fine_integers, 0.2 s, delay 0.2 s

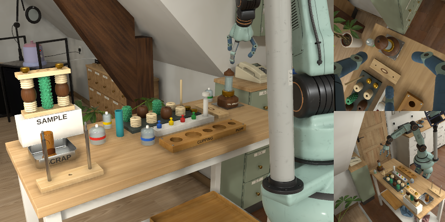R 483 -242 257, 38 -25 -89, -91 4 -41, 89, tips 0 -52 146, 46 27 146, -45 27 146. Base. Camera -491 788 482, 78 -53 -33, -56 -83 -1
48343,-24164,25703,-19766,21812,-6913,8933,0,-5247,14649,4581,2667,14618,-4534,2651,14624,0,0,0

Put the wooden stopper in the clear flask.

48340,-24165,25401,-19784,21834,-6896,9006,0,-5263,14649,4629,2635,14604,-4569,2661,14625,3,-1,0
